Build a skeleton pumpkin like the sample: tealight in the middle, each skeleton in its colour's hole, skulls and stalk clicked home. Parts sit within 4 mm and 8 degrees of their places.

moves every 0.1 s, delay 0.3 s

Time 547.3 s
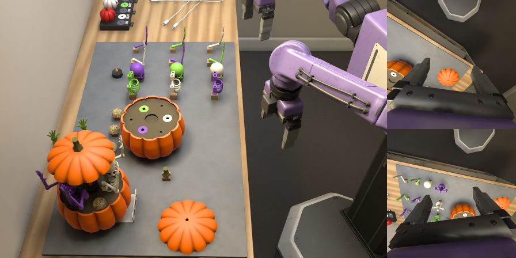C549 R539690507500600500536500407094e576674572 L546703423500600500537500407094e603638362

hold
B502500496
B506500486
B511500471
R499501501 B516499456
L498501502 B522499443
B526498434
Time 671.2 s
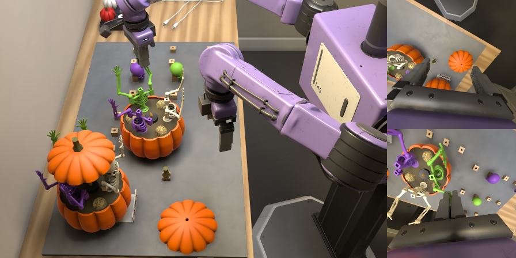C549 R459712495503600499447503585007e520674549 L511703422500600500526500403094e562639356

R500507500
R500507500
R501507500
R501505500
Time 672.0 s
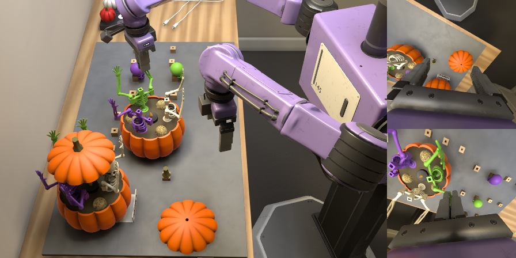C549 R459717496503600499447503585007e521675550 L511703422500600500526500403094e562639356

hold
hold
hold
R500500499500500500519
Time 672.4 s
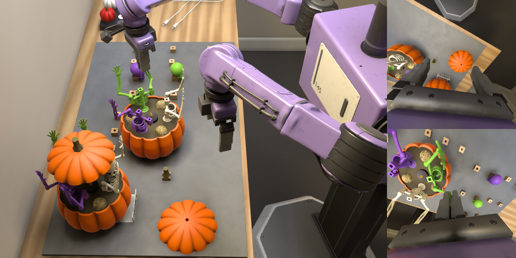C549 R459717496503600499447503585007e521675550 L511703422500600500526500403094e562639356

hold
hold
hold
R500499500
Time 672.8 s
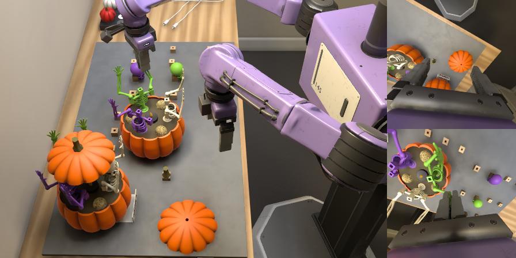C549 R459716496503600499447503585022e521675550 L511703422500600500526500403094e562639356

R500496500
R500490500
R501480500
R501470500
R500461500
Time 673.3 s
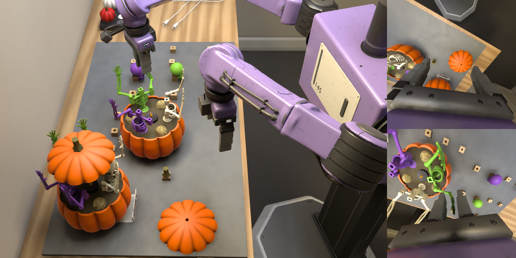C549 R459716495503600499447503585026e521675550 L511703422500600500526500403094e562639356

R500459501
R500464503500502500500
R499474509500507500500
R498485521500516500500
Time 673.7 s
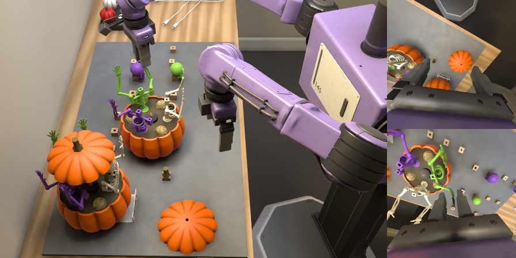C549 R459709495503600499447503585026e521672549 L511703422500600500526500403094e562639356

R496493536500526500500
R495499552500537500500e517502523
R494504563500545500500e521506527
R494511571500550500500e522509528
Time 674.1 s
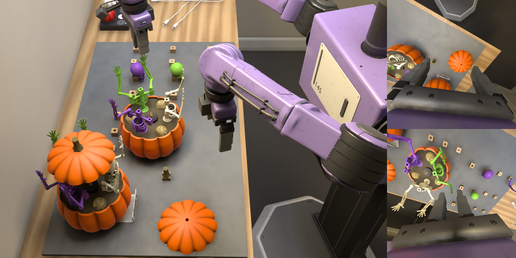C549 R459700497503600499450503587026e521667548 L511703422500600500526500403094e562639356

R493520574500552500500
R493531575500554500500
R493540576500554500500
R493547576501554500500
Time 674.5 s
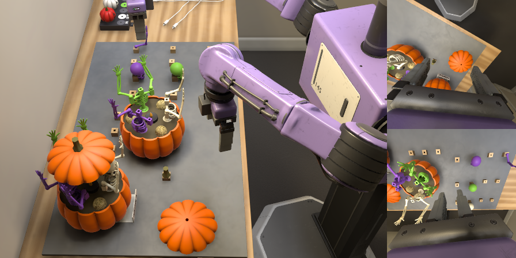C549 R457700515502600497494503600026e527668556 L511703422500600500526500403094e562639356

R493550577501554500500
R493551576501554500500
R493552576501554500500
R493551575501553500500
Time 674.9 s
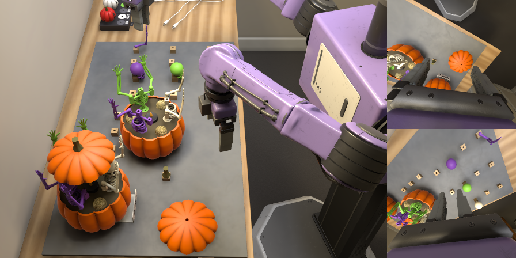C549 R455711539500600496550503587026e534672564 L511703422500600500526500403094e562639356

R494548571501550501500
R494541562501543501500e494512497
R496533548501534501500
R497522532501523501500
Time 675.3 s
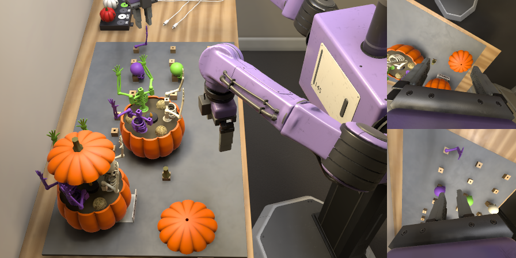C549 R452727562499600497590502544026e537676566 L511703422500600500526500403094e562639356

R498513518501513500500
R498505507501506500500
hold
hold
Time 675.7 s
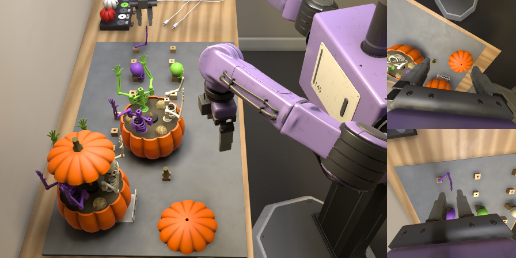C549 R451739579498600498600503504026e535679565 L511703422500600500526500403094e562639356

hold
R501502501
R501507501
R501517501
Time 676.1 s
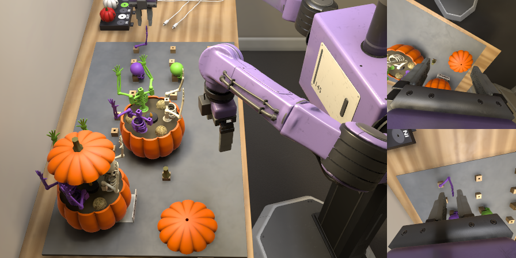C549 R451740581498600499600502499026e534679564 L511703422500600500526500403094e562639356

R501527501
R500534500
R500536500
R500530500
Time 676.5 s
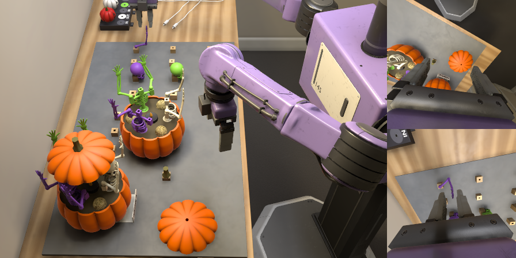C549 R451742582497600499600503499026e534680564 L511703422500600500526500403094e562639356

R500520500
R500510500500500501500
hold
hold
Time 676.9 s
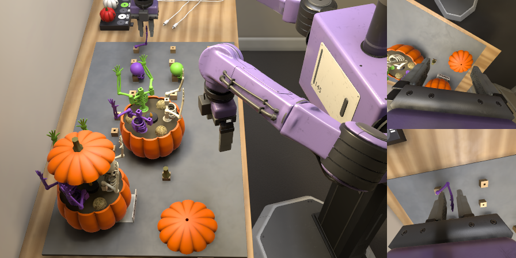C549 R451753582498600499600502499026e533683563 L511703422500600500526500403094e562639356

R500500500500500500480
hold
hold
hold
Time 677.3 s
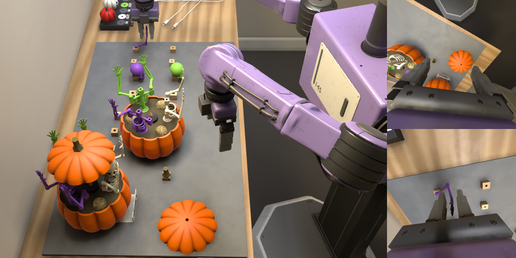C549 R451755582497600499600503499024e532683563 L511703422500600500526500403094e562639356

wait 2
R500497500
R500493500
R500481499
R500470499
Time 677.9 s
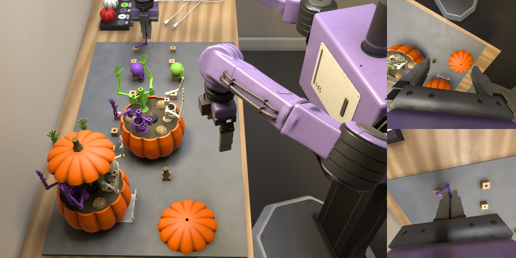C549 R451755582497600499600503499007e532684563 L511703422500600500526500403094e562639356

R500459499
R501452498500501500500
R501448492500503500500
R502446483500508500500e508489506
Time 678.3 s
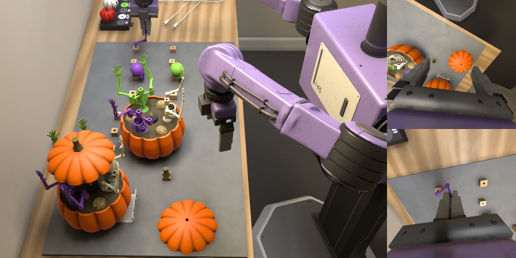C549 R451749582497600499600503499007e533682564 L511703422500600500526500403094e562639356

R503446466500514500500
R503446451500521500500
R504446438500526500500
R505445430500530499500
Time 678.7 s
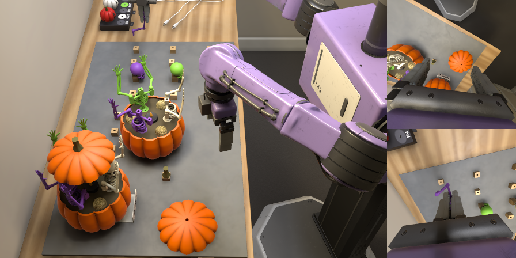C549 R451733579497600499600503494007e535678565 L511703422500600500526500403094e562639356

R506445425500532499500
R506446423500533499500
R507446422500533499500
R507446422500533499500
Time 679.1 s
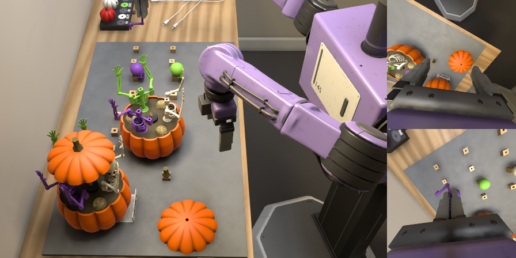C549 R452716560496600500595503468007e537674566 L511703422500600500526500403094e562639356

R507447422500533499500e481467472
R506450422500533499500e481465467
R506460422500533499500e483466465
R507472422500533499500e484468463
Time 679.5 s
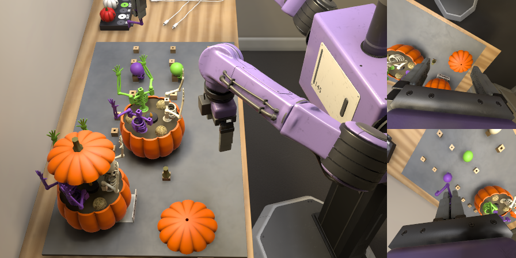C549 R454702540497600502580503440007e534666562 L511703422500600500526500403094e562639356

R507484423500533499500e485471462
R507492423500533499500e486475461
R506497423499533499500e486477458
R506500423499533500500e487479455
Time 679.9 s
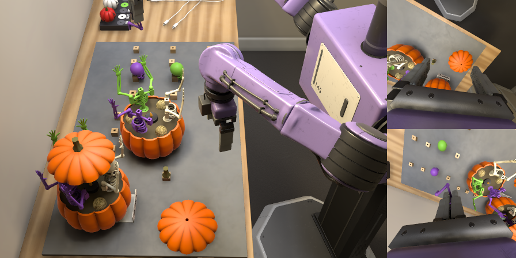C549 R456687513499600503551503414007e528655552 L511703422500600500526500403094e562639356

R506504423499533500500e488482453
R507510423500533500500e488486450
R507520423499533500500e487492450
R506532423499533500500e487498449
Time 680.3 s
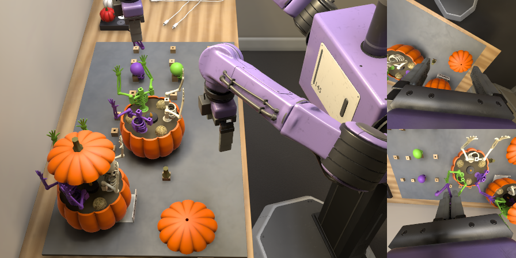C549 R458686489501600503517503402007e524647539 L511703422500600500526500403094e562639356

R506543425499532500500e487505450
R505551430499530500500e487510451
R505549442499525500500e488513458
R503544455499519500500
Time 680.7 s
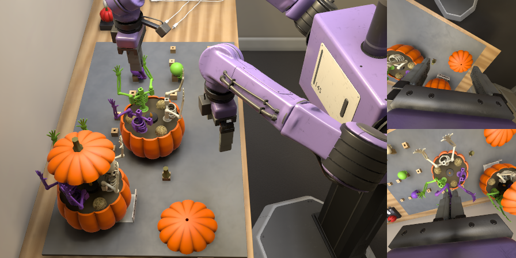C549 R460692465502600503482503402007e520644523 L511703422500600500526500403094e562639356

R502531472499512500500
R501519485
R500509495
hold
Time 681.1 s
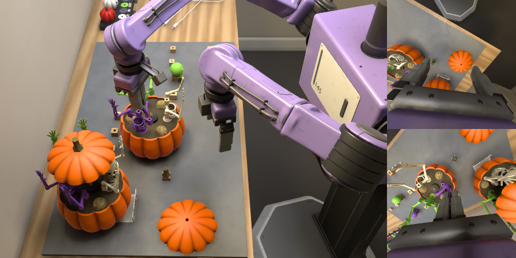C549 R461707447503600502456504410007e516647509 L511703422500600500526500403094e562639356

hold
hold
hold
hold
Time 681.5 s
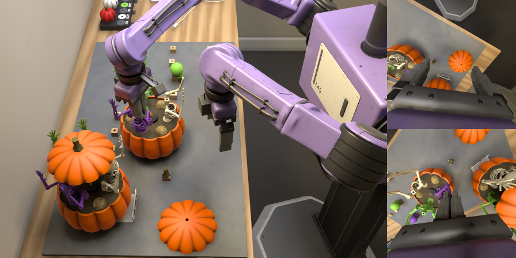C549 R461710444503600502453503412007e515648506 L511703422500600500526500403094e562639356

R500501500
R500502501
R500504501
R500505500
R500506500
R500507500
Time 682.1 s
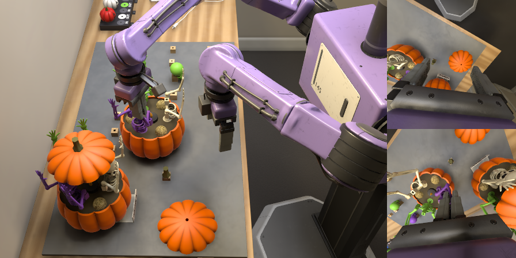C549 R461711444503600502453503412007e515649506 L511703422500600500526500403094e562639356

R500507500
R500507500
R500506500
R500506500
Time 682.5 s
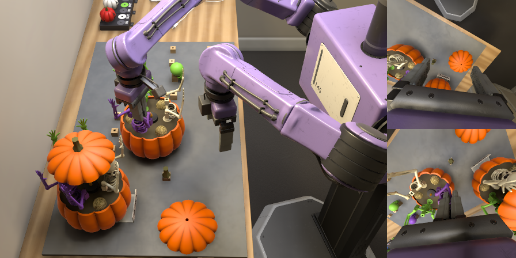C549 R461713444503600502453503412007e515649506 L511703422500600500526500403094e562639356

R500506500
R501507500
R501507500
R500506500
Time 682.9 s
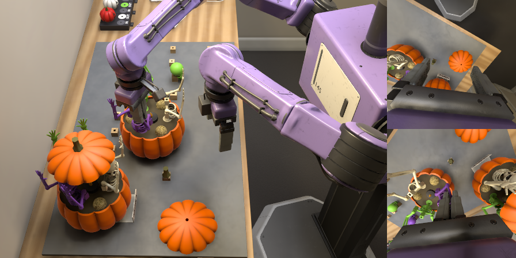C549 R461715444503600502453503412007e515650506 L511703422500600500526500403094e562639356

hold
hold
hold
hold
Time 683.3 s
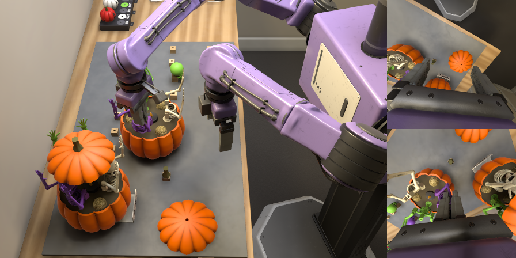C549 R461717444503600501453503412007e514650506 L511703422500600500526500403094e562639356

R500502501500500500519
hold
R500501500
hold
R500498500
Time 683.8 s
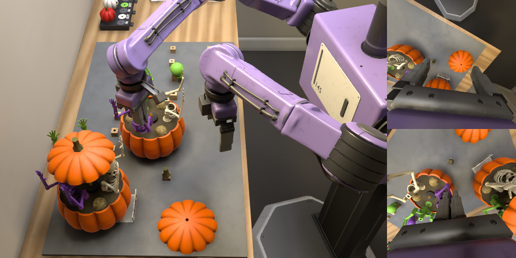C549 R461717444503600502453503412022e514650506 L511703422500600500526500403094e562639356

R500495500
R500488500
R500477500e503494500
R500465501e505490500
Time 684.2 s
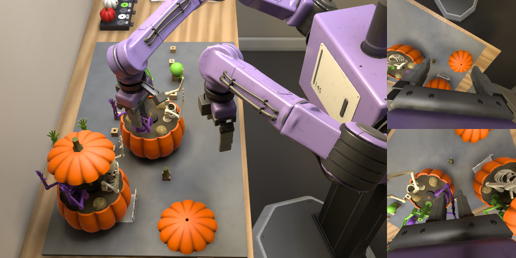C549 R461717444503600502453503412026e514651506 L511703422500600500526500403094e562639356

R501457502e507487500
R502457509500499500500e508485506
R505465519500497500500e508485517
R507476535500495500534e509487534
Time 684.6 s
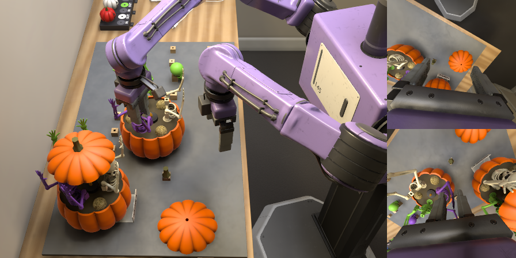C549 R461712444503600502453503412026e515649506 L511703422500600500526500403094e562639356

R509486551500493501500e511490550
R512494564500491501500e513495562
R514499571500490501500e517500568
R515506575500489500500e519506570
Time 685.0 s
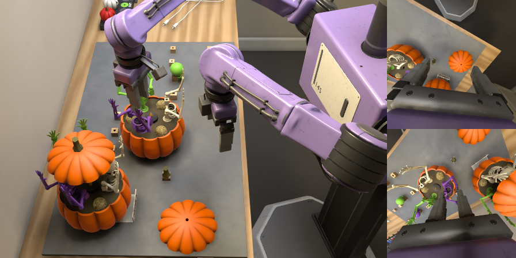C549 R462700449503600502455503411041e517644510 L511703422500600500526500403094e562639356

R515514576500489500500e522514570
R515524576500489500500e524523569
R515535577500489500500e526532567
R515544577500489500500e528540564
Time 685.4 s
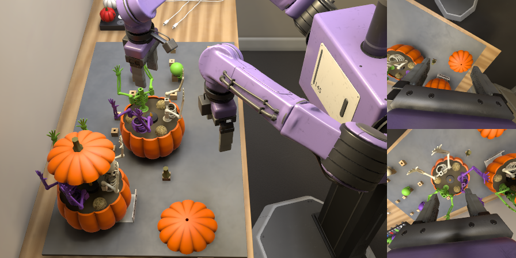C549 R465698467501600501463502407060e522643530 L511703422500600500526500403094e562639356

R516550577500489500500
R516553577500489500500
R516554577500489500500
R516554576500489500500
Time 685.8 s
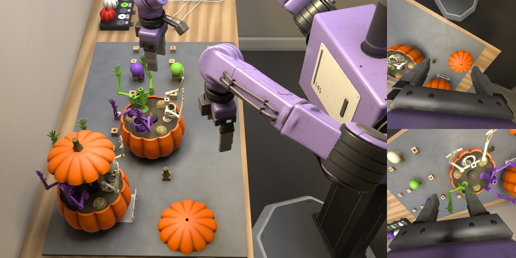C549 R470706490500600501474501403060e530652552 L511703422500600500526500403094e562639356

R516554574500490500500
R514554568501491501500
R512553559501492501500
R510549545501494500500
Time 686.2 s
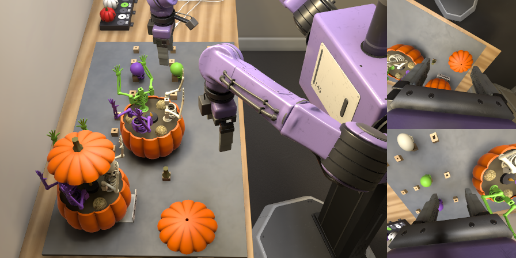C549 R474722514500600500486500401060e542667568 L511703422500600500526500403094e562639356

R507543529501496500500
R504533516
R501521506
R501512502
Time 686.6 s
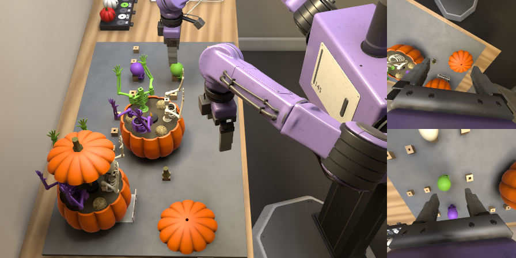C549 R479740536499600500497500400060e553681576 L511703422500600500526500403094e562639356

hold
R500502500
hold
hold
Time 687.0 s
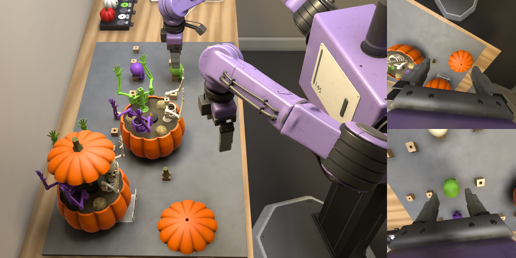C549 R480748540499600500499500400060e555683577 L511703422500600500526500403094e562639356

hold
R500502500
R500505500
R500512500
R500519500
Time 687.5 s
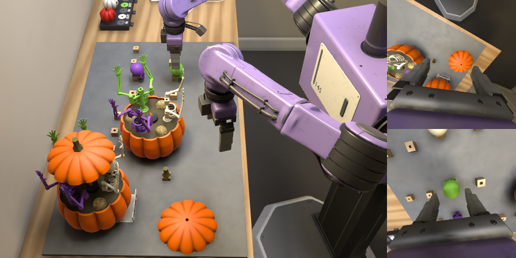C549 R480749540499600500499500400060e555683576 L511703422500600500526500403094e562639356

R500525500
R500527500
R500522500
R500515500
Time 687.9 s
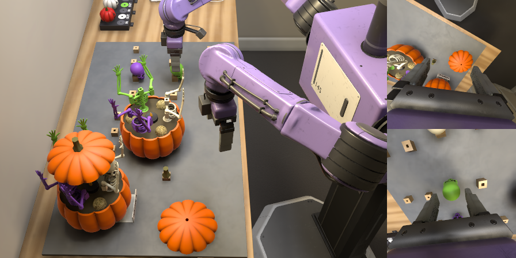C549 R480753540499600500499500400060e555683576 L511703422500600500526500403094e562639356

hold
R500503500
hold
R500500500500500500470
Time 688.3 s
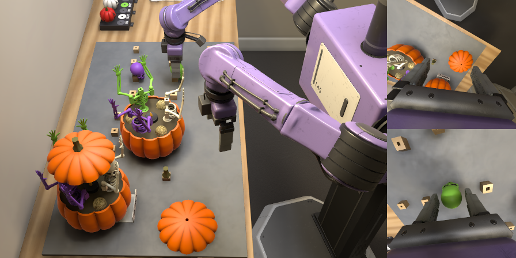C549 R480760540499600500499500400060e553682576 L511703422500600500526500403094e562639356

R500500500
hold
hold
hold
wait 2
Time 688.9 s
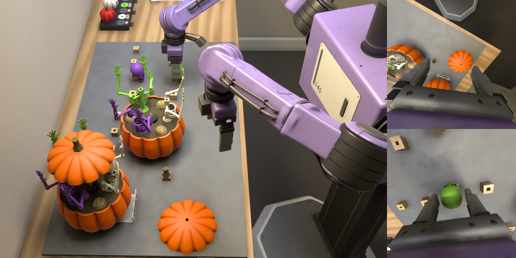C549 R480760540499600500499500400060e553682576 L511703422500600500526500403094e562639356

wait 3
R500495500
R500489500
R500473500
R501458500
R501446499
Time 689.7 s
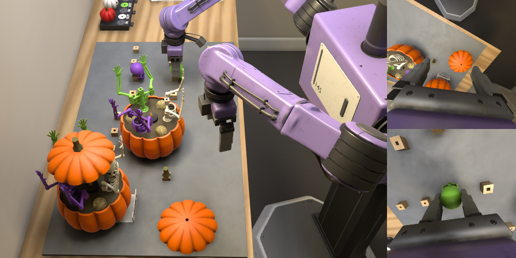C549 R480760540499600500499500400043e553682576 L511703422500600500526500403094e562639356

R500440499500499500500
R499437496500496499500
R497435492500491499500
R492435479500478500500
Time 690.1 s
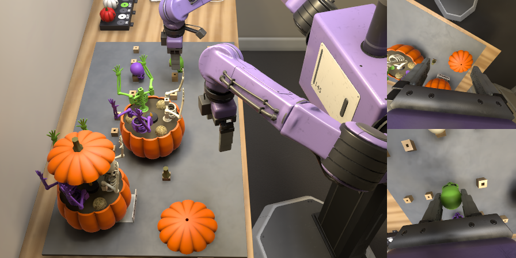C549 R479752540499600500499500400043e555683577 L511703422500600500526500403094e562639356

R486434466500464500500
R480435452500450500500e464456479
R476434442500440500500
R474436436499435500500
